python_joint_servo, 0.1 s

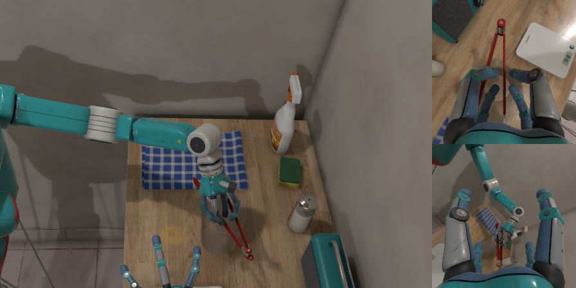R joints 52 31 1 82 -61 92 -145, 483 -156 373, -18 98 -8, 97 19 14, 126, tips 0 -73 123, 72 0 123, 0 72 123, -72 0 123. L joints 67 18 -23 55 -117 79 -76, 650 66 167, 27 -56 -79, -35 -82 46, 29, tips 0 21 123, 21 0 123, 0 -21 123, -21 0 123. Torso joints 533. Camera 450 -618 1301, 14 63 -77, 99 -8 11
right.servo_j([0.912, 0.537, 0.017, 1.430, -1.061, 1.600, -2.532])
right.gripper.move(0.126)
right.move_thumb(0.000, -0.073, 0.123)
right.move_index(0.072, 0.000, 0.123)
right.move_middle(0.000, 0.072, 0.123)
right.move_ring(-0.072, 0.000, 0.123)
left.servo_j([1.173, 0.309, -0.409, 0.959, -2.035, 1.374, -1.332])
left.gripper.move(0.029)
left.move_thumb(0.000, 0.021, 0.123)
left.move_index(0.021, 0.000, 0.123)
left.move_middle(0.000, -0.021, 0.123)
left.move_ring(-0.021, 0.000, 0.123)
torso.move(0.533)

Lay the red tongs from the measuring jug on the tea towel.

left.servo_j([1.170, 0.308, -0.411, 0.956, -2.035, 1.370, -1.336])
left.gripper.move(0.021)
left.move_thumb(0.000, 0.018, 0.123)
left.move_index(0.017, 0.000, 0.123)
left.move_middle(0.000, -0.017, 0.123)
left.move_ring(-0.017, 0.000, 0.123)
